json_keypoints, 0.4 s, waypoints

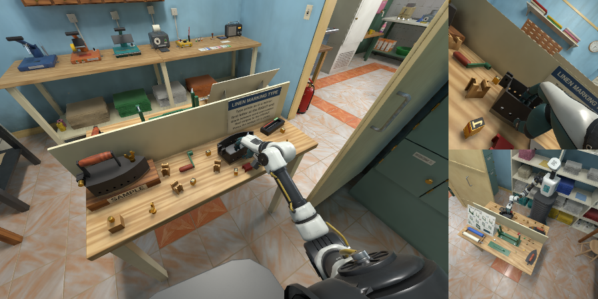R 560 -295 59, 40 14 -90, 86 29 43, 32, tips 15 24 124, 24 71 126, 7 71 125, -10 40 62, -22 39 56. Base. Head -20 43. Camera 84 -33 618, 66 -25 -71, -34 -94 1
{"arm": {"points": [512.0, -311.8, 167.6, 537.7, -302.2, 47.9, 582.4, -287.0, 70.1], "thumb": [15.5, 23.7, 124.3], "index": [24.0, 70.7, 125.7], "middle": [6.7, 71.1, 125.3], "ring": [-9.8, 40.5, 61.8], "little": [-21.6, 39.3, 55.6]}, "base": [0.0, 0.0, 0.000], "head": [-0.352, 0.758]}

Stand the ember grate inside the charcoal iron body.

{"arm": {"points": [503.7, -314.7, 185.6, 529.5, -305.1, 65.9, 574.1, -289.9, 88.1], "thumb": [15.5, 22.5, 124.4], "index": [24.0, 70.4, 125.8], "middle": [6.6, 70.9, 125.4], "ring": [-9.8, 40.2, 65.1], "little": [-20.9, 38.9, 58.6]}, "base": [0.2, -0.1, 0.000]}
